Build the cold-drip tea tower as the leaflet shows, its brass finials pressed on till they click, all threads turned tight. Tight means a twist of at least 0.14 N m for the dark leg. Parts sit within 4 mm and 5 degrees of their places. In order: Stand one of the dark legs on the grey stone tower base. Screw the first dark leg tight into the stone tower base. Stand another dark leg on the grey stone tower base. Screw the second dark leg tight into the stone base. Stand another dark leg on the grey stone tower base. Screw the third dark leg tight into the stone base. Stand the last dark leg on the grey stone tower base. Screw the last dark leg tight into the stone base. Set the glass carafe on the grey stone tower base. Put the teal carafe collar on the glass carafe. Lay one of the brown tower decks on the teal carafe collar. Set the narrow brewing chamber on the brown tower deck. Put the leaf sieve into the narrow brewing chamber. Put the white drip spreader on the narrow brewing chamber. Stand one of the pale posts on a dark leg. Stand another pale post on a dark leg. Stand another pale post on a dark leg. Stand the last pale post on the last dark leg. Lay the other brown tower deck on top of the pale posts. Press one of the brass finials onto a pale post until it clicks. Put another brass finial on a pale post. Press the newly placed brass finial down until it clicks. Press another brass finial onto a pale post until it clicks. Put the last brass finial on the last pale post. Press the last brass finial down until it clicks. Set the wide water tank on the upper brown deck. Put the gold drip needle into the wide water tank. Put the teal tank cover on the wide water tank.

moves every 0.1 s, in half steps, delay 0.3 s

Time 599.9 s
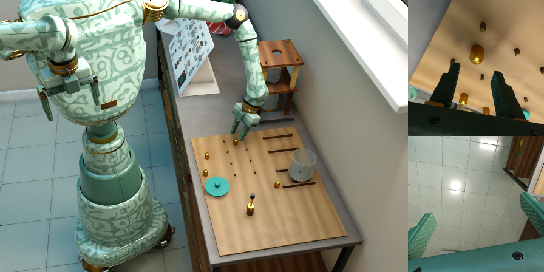C545 R423687461500600499584501554110e352644470 L540817572468592478557500418042e533707616

L500514502500500500500e495516497
Le498506499
hold
L500498498500500500467
hold
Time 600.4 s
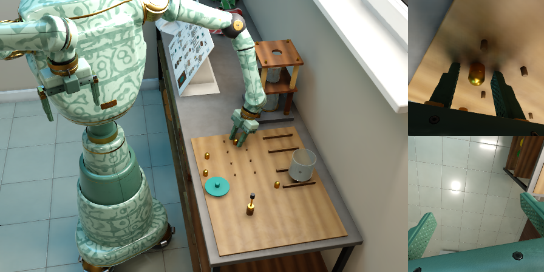C545 R423687461500600499584501554110e352644470 L540825572468592478557500418042e531713614

hold
hold
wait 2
L500484500
L500468500
L500440502
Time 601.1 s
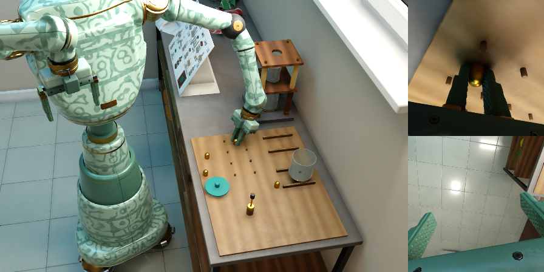C545 R423687461500600499584501554110e352644470 L540825572468592478557500418019e531713614

L499414502
L499394502
L498386500
L498382500
L498380500
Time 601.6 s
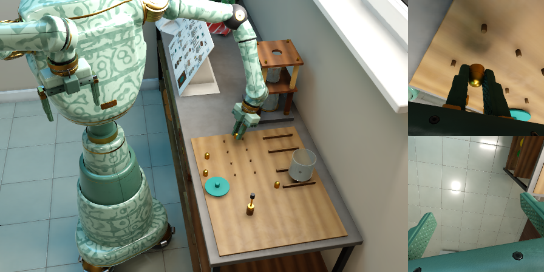C545 R423687461500600499584501554110e352644470 L540811572469592478557500418019e533701623

L498382500
L499382502500500502500
L504384507500494502500
L510388514500486502500
L516408525500474502500e467484551
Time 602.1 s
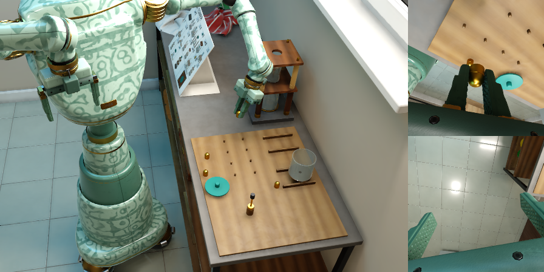C545 R423687461500600499584501554110e352644470 L540780572469592478557500418019e528688639

L522432534500466502500e464492550
L526450539500462502500
L526460541500460502500
L526466541500460500500
L526468539500460500500
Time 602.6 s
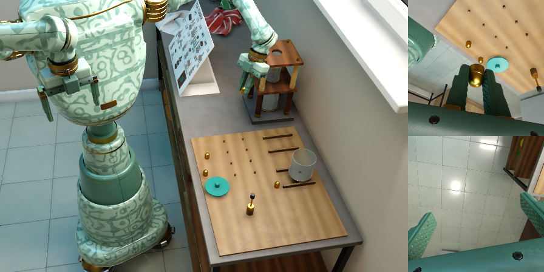C545 R423687461500600499584501554110e352644470 L544757578474592472573500431019e519684651

L526470541500460500500
L526470541500460500500
L526470541500462500500
L528468541500462500500
L528470541500460500500
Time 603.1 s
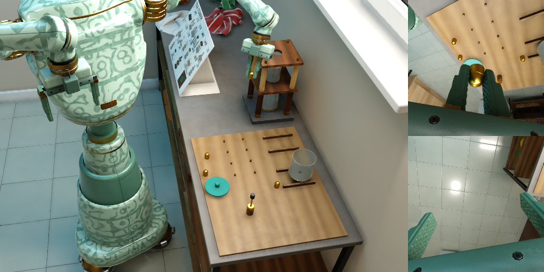C545 R423687461500600499584501554110e352644470 L551749588485592464592500462019e510681660

L528472541500460500500
L527476543500460500500e472494519
L527478543500460500500
L527484543500462500500
L527488543500462500500
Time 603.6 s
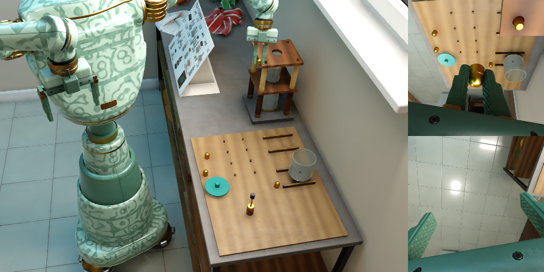C545 R423687461500600499584501554110e352644470 L558741599498592462600500496019e503677665

L527492543500460498500
L527494543500460498500
L527496545500460500500
L527498543500462500500
L527500543500462500500
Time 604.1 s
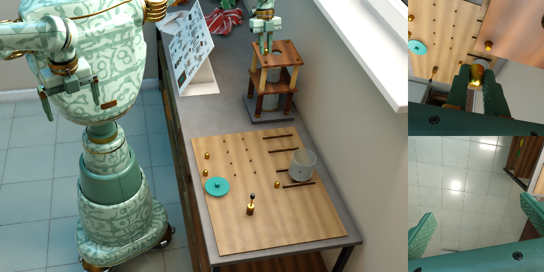C545 R423687461500600499584501554110e352644470 L565738610512592463595500532019e498674668

L527502545500460500500
L525500545500460500500
L525500545500460500500e494492501
L525502545500460498500
L525502545500460498500
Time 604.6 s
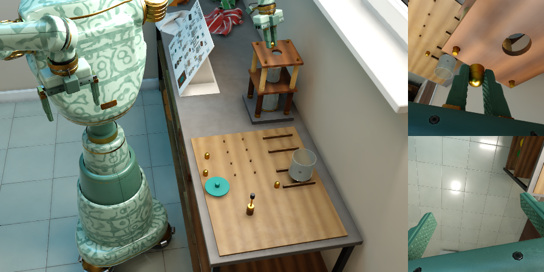C545 R423687461500600499584501554110e352644470 L573738621524592470578501563019e496671668

L525502545502462500500
L525502545502462500500
L527502545500460500500
L527502545500460500500
L531502546500462500500
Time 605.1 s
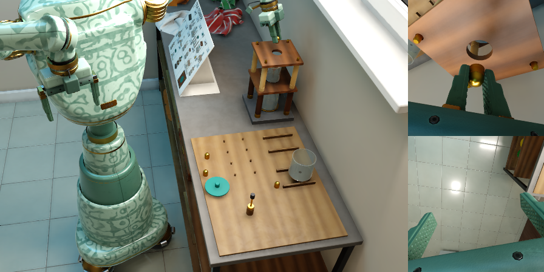C545 R423687461500600499584501554110e352644470 L579739633533592480551500586019e496668668

L535504545500464500500
L538508540500468500500
L539514534501474498500
L535516525501484498500
L526514516502490500500
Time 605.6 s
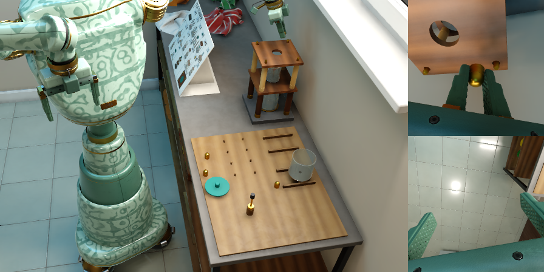C545 R423687461500600499584501554110e352644470 L588740645538592492519501598019e501666664

L514508509500494500500
hold
hold
hold
L498500500
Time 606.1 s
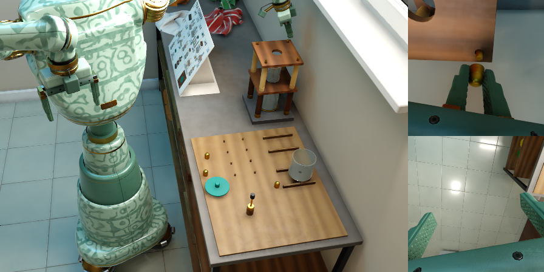C545 R423687461500600499584501554110e352644470 L595743649539592497507500600019e506669661

L498504500
L496506499
L494506499
L492506500
L492506500
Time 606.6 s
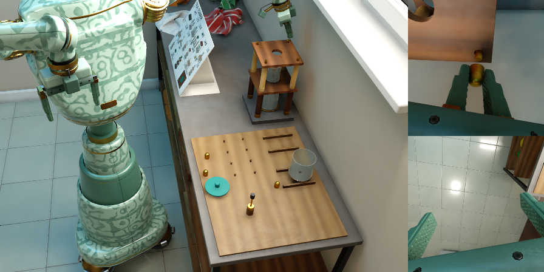C545 R423687461500600499584501554110e352644470 L595743650539592497507500600019e506669661

L496508501
L498508500
L500510500
L498510500
L498510500
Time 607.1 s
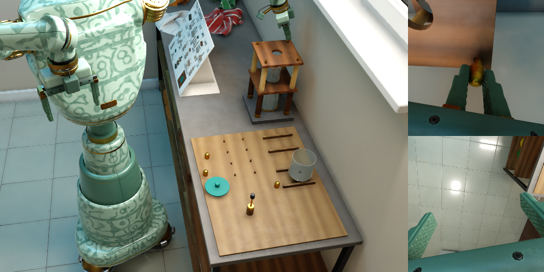C545 R423687461500600499584501554110e352644470 L593746649539592497507500600019e505669662

L498510500
L500510500
L500510500e502510501
L500508500e500510502
L498510500
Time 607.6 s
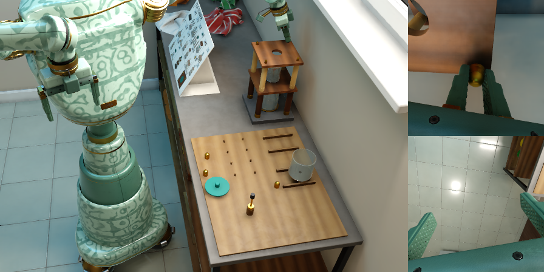C545 R423687461500600499584501554110e352644470 L593749649539592497507500600019e506670662

L498514500
L500516500
L502502501500500500500
L502500500500500502500
hold
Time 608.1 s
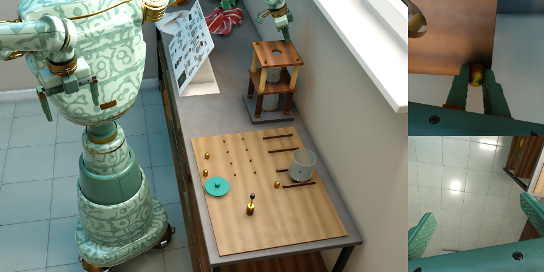C545 R422687461500600499584501554110e352644470 L593749649540592497507500600019e506671662

hold
hold
hold
L498500500499500502517
hold
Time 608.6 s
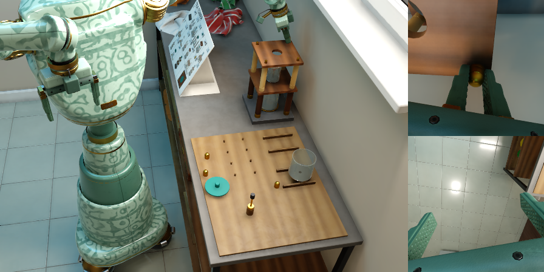C545 R423687461500600499584501554110e352644470 L593749649539592498507500600019e506671662

L498500500500502500500
hold
L500498500500500500500
L500498500
hold
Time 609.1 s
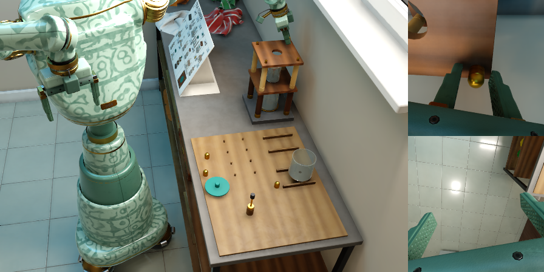C545 R423687461500600499584501554110e352644470 L593750649539592497508500600036e506671662

hold
L498488500
L496472499
L486448493500504500500
L471436482500508502500
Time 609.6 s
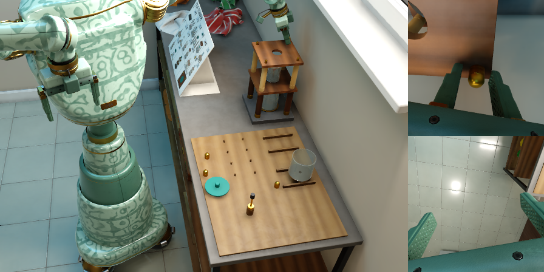C545 R423687461500600499584501554110e352644470 L593749649539592497508500600036e506671662

L450448461501518504500
L432472440501528506500
L434492431500536508500
L443500431500538508500
L451504431502538508500e493504506
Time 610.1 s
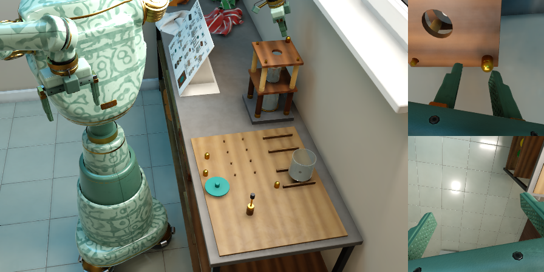C545 R423687461500600499584501554110e352644470 L583737642536593493519499598036e498663665

L451504431502538508503e499506502
L451502431502538508500e502504500
L449502432504538507500e505502497
L451502431504538507500
L449504434504538507500
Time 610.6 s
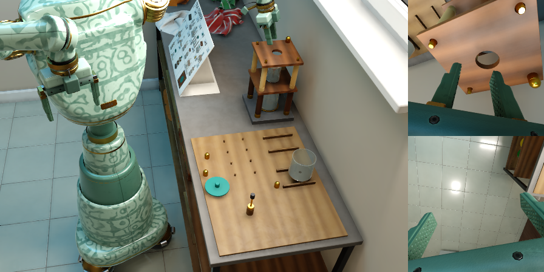C545 R423687461499600499584501554110e352644470 L570738624526595485551500586039e495663666

L449508434504538507500
L449514434506536507500
L450524436506536507500
L450536436505536505503e534520486
L450554436505536505500e541530482
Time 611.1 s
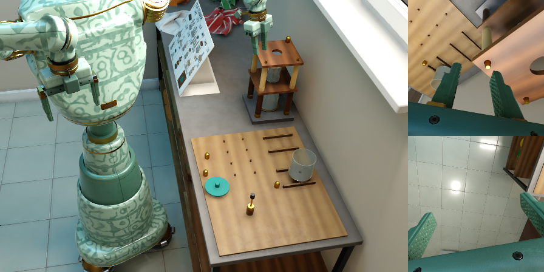C545 R423687461500600499584501554110e352644470 L557739607515597482576500565039e499663664

L450570438505536503500
L453578439505536503500
L451582440507534503500
L451582442507534503500
L452580444507534503500
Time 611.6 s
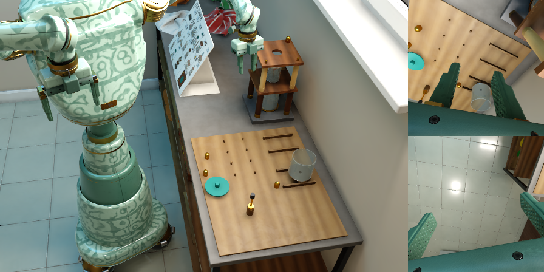C545 R423687461500600499584501554110e352644470 L545752593507598484592500539042e507668660

L452580444506534501500
L452582444506532501500
L452582444506532501500
L451582442506534499500
L452580444506534499500
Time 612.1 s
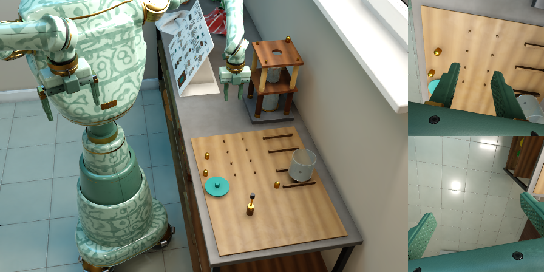C545 R423687461500600499584501554110e352644470 L531776576500599489600501507042e525684643

L452580444506532499500
L454580443506532499500e515574416
L452580444506534499500
L457574449505530497500
L461568458505526497500
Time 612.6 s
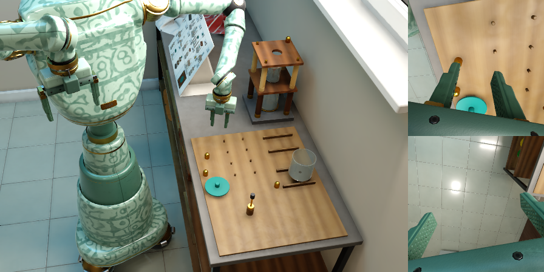C545 R423687461500600499584501554110e352644470 L519798561498600496597501477042e532704623

L474548469503518497500
L483530481501512498500
L492514492
hold
hold
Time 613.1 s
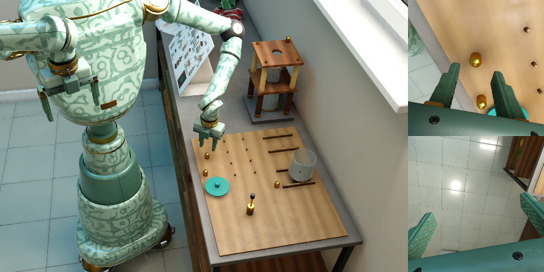C545 R423687461500600499584501554110e352644470 L510813551499600500591501458042e530717608

L503512503
L503526505
L503542505
L503548503
L500542502
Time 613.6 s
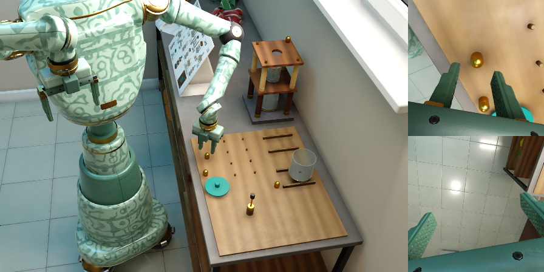C545 R423687461500600499584501554110e352644470 L510816552499600500590501457042e530719607

L498528500
L498514500
hold
hold
L500498502500500500467
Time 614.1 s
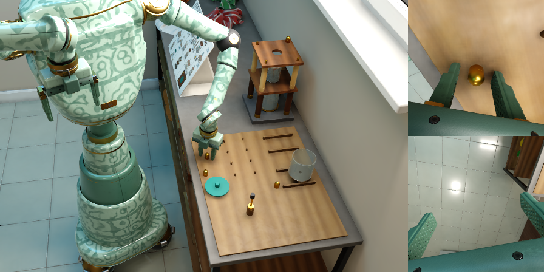C545 R423687461500600499584501554110e352644470 L511825552499600500590501457042e527724605

hold
hold
L500500500
hold
hold
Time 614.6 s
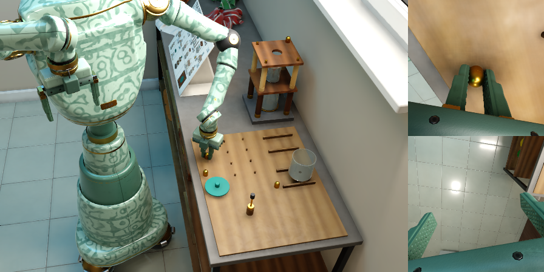C545 R423687461500600499584501554110e352644470 L511825552499600500590501457019e527724605

L500486500
L503470503500498500500
L511444512500494500500
L521424526500488500500
L533414544500480500500
L542416558500474500500
L549418567500472502500
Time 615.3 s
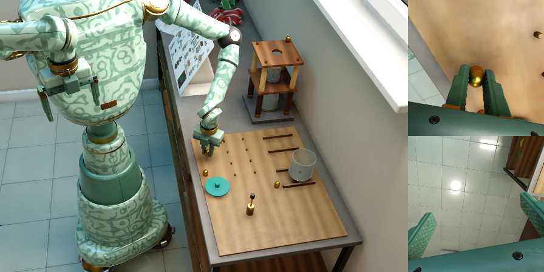C545 R423687461500600499584501554110e352644470 L512817553500600500591500460019e530717610

L549418569500470502500
L550418570500470502500
L550420570500470500500
L548420571500468500500
L546420571500468502500
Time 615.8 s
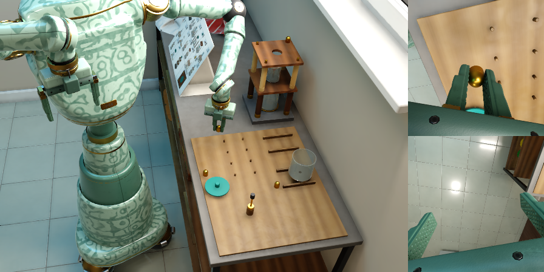C545 R423687461500600499584501554110e352644470 L524796569499600499598500482019e531698630

L546420571502468501500
L544418572502468500500e452440565
L542420572500468500500e448446558
L542420574500468502500e446448552
L541422577500468502500e447450543
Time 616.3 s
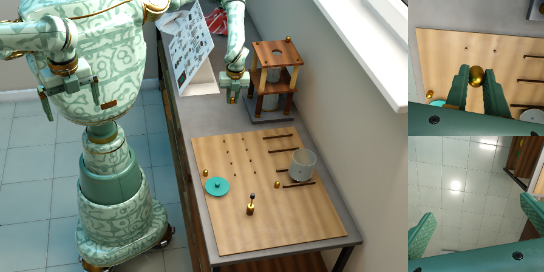C545 R423687461500600499584501554110e352644470 L536775587500600500599501510019e521679648

L540420575500466500500e446454540
L539424577500466500500e448460533
L538428582500466500500e453464526
L539442585500464500500e459472520
L537458588502462500500e468480514
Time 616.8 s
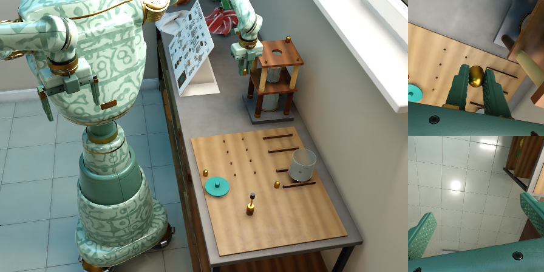C545 R423687461500600499584501554110e352644470 L547754606500600499592501539019e507666660

L536476590502460501500
L534486591500460502500
L530498583500464500500
L524508575501468498500
L517510556501476498500
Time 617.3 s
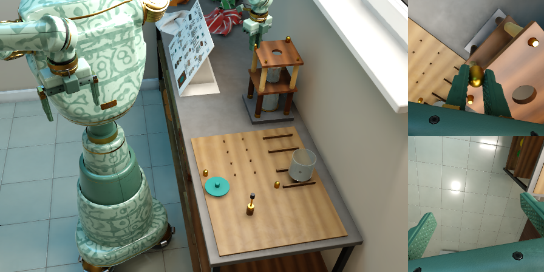C545 R423687461500600499584501554110e352644470 L557743628499600499574501567019e499661664

L510508535500484500500
L504504516
L501502506
hold
hold
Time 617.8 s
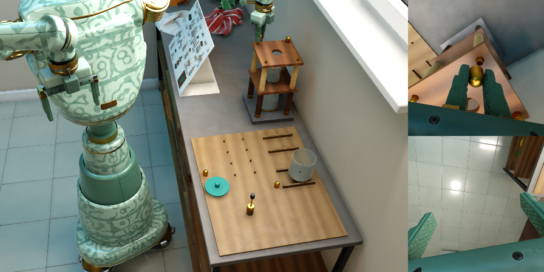C545 R423687461500600499584501554110e352644470 L562744643499600498557502582019e498662664

hold
L498500499
L496502499502500500500
L494504501
L492504502
L493504504
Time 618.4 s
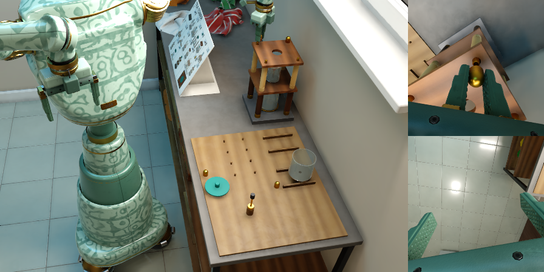C545 R423687461500600499584501554110e352644470 L562745643500600499557501582019e498662664

L495506503
L496508501
L498508499
L500508500
L500508500
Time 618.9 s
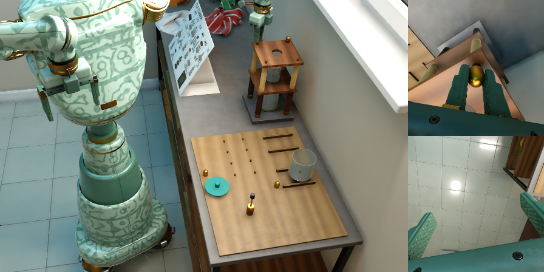C545 R423687461500600499584501554110e352644470 L560746644500600499557501582019e498662665

L500508500
L500508500
L500508500
L500508500
L498506500
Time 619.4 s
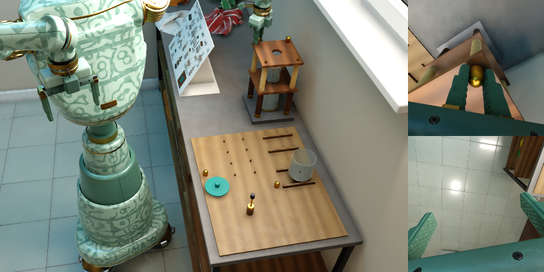C545 R423687461500600499584501554110e352644470 L560749644500600500557501582019e498663664

L500498500
hold
L500500500
hold
hold
